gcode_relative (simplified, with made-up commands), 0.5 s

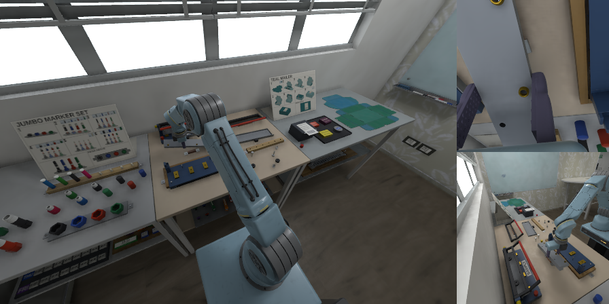R 671 134 90, 8 -1 -100, -99 9 -8, 54. Head -23 46. Camera 15 153 668, 64 -28 -72, -40 -92 0

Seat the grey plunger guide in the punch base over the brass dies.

G91 G1 X-88.3 Y0.0 Z17.4 A0.1 B3.5 C3.0 S45.8
